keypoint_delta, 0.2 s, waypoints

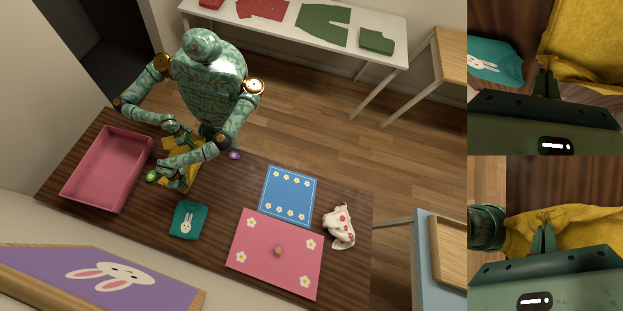R -192 1045 550, 48 86 -17, -11 -13 -99, 4. L -213 1074 309, 32 93 -19, 27 10 96, 4. Base. Camera 1124, 4 90 42, 100 -5 0

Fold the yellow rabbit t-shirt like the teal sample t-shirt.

R480521505510492491513491501 L491509502501498495503499504 B500500500
